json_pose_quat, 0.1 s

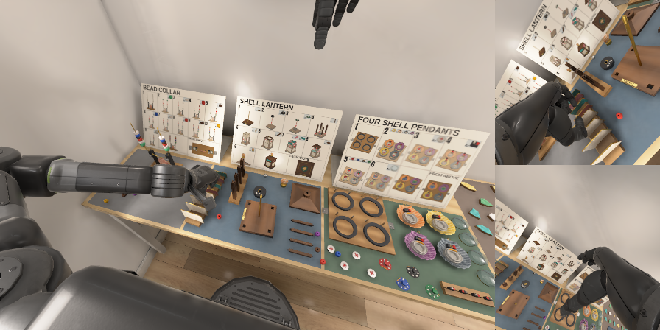R 437 -1 579, 0 0 -100, 100 0 0, 96, tips 15 -12 123, 21 106 124, 4 106 125, -13 107 122, -28 104 102. L 358 238 127, 4 15 -99, -95 30 1, 13, tips 17 -27 106, 17 -67 108, 6 -44 74, -10 -41 66, -22 -39 60. Base. Head 15 49. Camera 71 22 657, 63 17 -76, 25 -97 0
{"right": {"position": [0.437, -0.001, 0.579], "rotation": [0.000, 0.707, 0.707, -0.002], "gripper": 0.096, "thumb": [0.015, -0.012, 0.123], "index": [0.021, 0.106, 0.124], "middle": [0.004, 0.106, 0.125], "ring": [-0.013, 0.107, 0.122], "little": [-0.028, 0.104, 0.102]}, "left": {"position": [0.358, 0.238, 0.127], "rotation": [0.062, -0.590, 0.804, 0.049], "gripper": 0.013, "thumb": [0.017, -0.027, 0.106], "index": [0.017, -0.067, 0.108], "middle": [0.006, -0.044, 0.074], "ring": [-0.010, -0.041, 0.066], "little": [-0.022, -0.039, 0.060]}, "base": [0.000, 0.000, 0.000], "head": [0.258, 0.856]}

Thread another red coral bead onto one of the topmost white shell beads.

{"left": {"position": [0.338, 0.211, 0.084], "rotation": [0.082, -0.527, 0.844, 0.053], "index": [0.017, -0.066, 0.108], "middle": [0.006, -0.044, 0.073], "little": [-0.021, -0.039, 0.059]}, "head": [0.257, 0.855]}
